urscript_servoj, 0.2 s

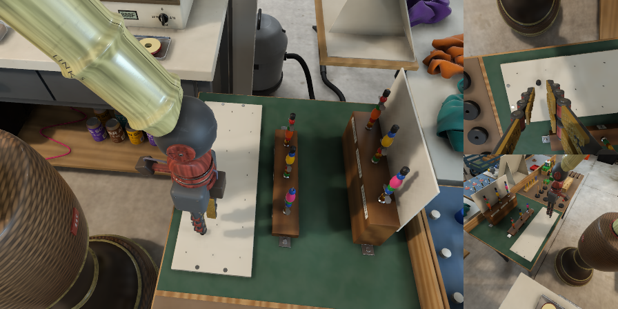R joints 11 8 38 103 0 31 8, 498 -92 64, 1 0 -100, 34 94 0, 22. Torso joints 257. Camera 514 -365 665, 9 57 -82, 99 -16 -1
servoj([0.1959, 0.1385, 0.6667, 1.7906, 0.0026, 0.5362, 0.1447])
rq_move(213)
set_torso([0.257])

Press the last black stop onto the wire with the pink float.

servoj([0.2038, 0.1329, 0.6723, 1.8020, -0.0078, 0.5290, 0.1518])
